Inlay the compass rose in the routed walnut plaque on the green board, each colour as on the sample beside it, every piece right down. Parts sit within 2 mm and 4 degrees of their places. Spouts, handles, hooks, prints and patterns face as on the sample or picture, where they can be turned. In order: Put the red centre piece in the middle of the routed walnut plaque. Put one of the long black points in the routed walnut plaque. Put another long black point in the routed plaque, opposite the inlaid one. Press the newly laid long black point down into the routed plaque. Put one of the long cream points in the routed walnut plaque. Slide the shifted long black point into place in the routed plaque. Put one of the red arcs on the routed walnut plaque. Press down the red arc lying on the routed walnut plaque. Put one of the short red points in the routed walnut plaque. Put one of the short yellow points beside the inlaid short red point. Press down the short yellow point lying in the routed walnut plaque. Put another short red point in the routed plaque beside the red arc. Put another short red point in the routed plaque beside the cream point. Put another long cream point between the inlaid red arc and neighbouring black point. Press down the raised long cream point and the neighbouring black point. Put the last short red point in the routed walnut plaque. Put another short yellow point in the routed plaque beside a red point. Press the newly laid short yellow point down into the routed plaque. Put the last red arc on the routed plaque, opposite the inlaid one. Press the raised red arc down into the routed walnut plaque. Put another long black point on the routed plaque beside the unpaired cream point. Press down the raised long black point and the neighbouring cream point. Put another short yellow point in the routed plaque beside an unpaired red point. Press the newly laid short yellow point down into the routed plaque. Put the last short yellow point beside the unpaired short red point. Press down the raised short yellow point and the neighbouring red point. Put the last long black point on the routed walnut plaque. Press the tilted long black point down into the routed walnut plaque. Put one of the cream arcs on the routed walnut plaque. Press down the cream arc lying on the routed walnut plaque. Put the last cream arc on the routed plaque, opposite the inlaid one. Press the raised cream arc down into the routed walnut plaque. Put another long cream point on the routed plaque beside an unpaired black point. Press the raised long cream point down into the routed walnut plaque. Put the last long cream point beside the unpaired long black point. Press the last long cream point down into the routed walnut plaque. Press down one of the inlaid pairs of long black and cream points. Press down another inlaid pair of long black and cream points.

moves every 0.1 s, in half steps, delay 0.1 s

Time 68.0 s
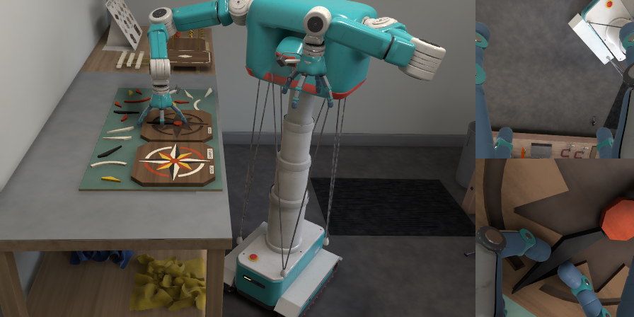C530 R437693643500600503516503401014t500486611i585500616m500513611r415500617e431618710 L554626559500600500418500558126t500573623i573500623m500427623r427500623e623590544

R496468504i503500498r496500498
R488466510500502500500i507500496r493500495
R472474520i509500494r493500495
R456486529498502499500i507500495r497500497
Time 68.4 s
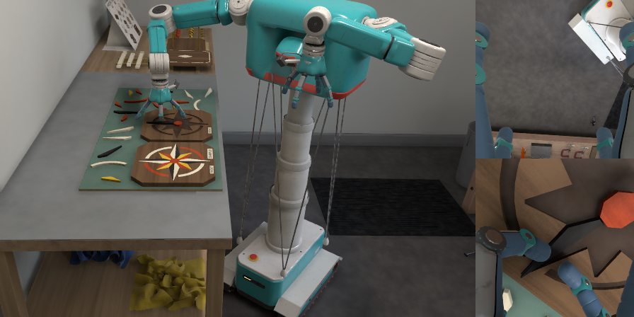C530 R435688644499600503515503401014t500486611i588500615m500513611r411500615e431614712 L554626559500600500418500558126t500573623i573500623m500427623r427500623e623590544

R443496538497504501500i504500496r497500497
R433498545i503500497r495500496
R429498547499504502500
R427498548499504502500i502500498
